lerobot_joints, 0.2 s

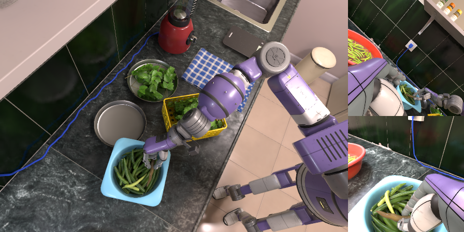R joints -13 111 24 105 74 -28 82, 568 -347 110, 23 44 -87, 88 -47 0, 0, tips 15 37 124, 16 59 126, 6 44 66, -10 42 59. L joints 69 41 -14 121 95 -63 67, 449 47 298, -28 -93 -24, -96 28 3, 96, tips 15 12 123, 21 -106 124, 4 -106 125, -13 -107 122. Torso joints 424. Camera 648 -238 824, -28 -32 -90, -92 37 15
{"right_j1.pos": -12.5, "right_j2.pos": 110.9, "right_j3.pos": 23.9, "right_j4.pos": 104.8, "right_j5.pos": 73.9, "right_j6.pos": -28.2, "right_j7.pos": 81.8, "right_grip.pos": 0, "right_thumb_x.pos": 15.4, "right_thumb_y.pos": 37.0, "right_thumb_z.pos": 124.5, "right_index_x.pos": 15.6, "right_index_y.pos": 59.3, "right_index_z.pos": 125.9, "right_middle_x.pos": 6.5, "right_middle_y.pos": 44.2, "right_middle_z.pos": 66.3, "right_ring_x.pos": -10.1, "right_ring_y.pos": 41.5, "right_ring_z.pos": 59.0, "left_j1.pos": 68.6, "left_j2.pos": 40.7, "left_j3.pos": -14.5, "left_j4.pos": 120.8, "left_j5.pos": 94.8, "left_j6.pos": -62.8, "left_j7.pos": 67.3, "left_grip.pos": 100, "left_thumb_x.pos": 15.0, "left_thumb_y.pos": 12.0, "left_thumb_z.pos": 123.1, "left_index_x.pos": 21.1, "left_index_y.pos": -105.6, "left_index_z.pos": 124.2, "left_middle_x.pos": 4.0, "left_middle_y.pos": -106.2, "left_middle_z.pos": 125.3, "left_ring_x.pos": -12.6, "left_ring_y.pos": -106.9, "left_ring_z.pos": 121.5, "t1.pos": 424.0}

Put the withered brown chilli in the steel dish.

{"right_j1.pos": -10.7, "right_j2.pos": 111.0, "right_j3.pos": 23.9, "right_j4.pos": 104.8, "right_j5.pos": 76.4, "right_j6.pos": -29.5, "right_j7.pos": 79.7, "right_grip.pos": 0, "right_thumb_x.pos": 15.8, "right_thumb_y.pos": 42.4, "right_thumb_z.pos": 122.9, "right_index_x.pos": 15.8, "right_index_y.pos": 54.0, "right_index_z.pos": 124.6, "right_middle_x.pos": 6.4, "right_middle_y.pos": 44.2, "right_middle_z.pos": 66.5, "right_ring_x.pos": -10.1, "right_ring_y.pos": 41.3, "right_ring_z.pos": 60.0, "left_j1.pos": 68.6, "left_j2.pos": 40.7, "left_j3.pos": -14.5, "left_j4.pos": 120.7, "left_j5.pos": 94.8, "left_j6.pos": -62.8, "left_j7.pos": 67.3, "left_grip.pos": 100, "left_thumb_x.pos": 15.0, "left_thumb_y.pos": 12.0, "left_thumb_z.pos": 123.1, "left_index_x.pos": 21.1, "left_index_y.pos": -105.6, "left_index_z.pos": 124.2, "left_middle_x.pos": 4.0, "left_middle_y.pos": -106.2, "left_middle_z.pos": 125.3, "left_ring_x.pos": -12.6, "left_ring_y.pos": -106.9, "left_ring_z.pos": 121.5, "t1.pos": 424.0}
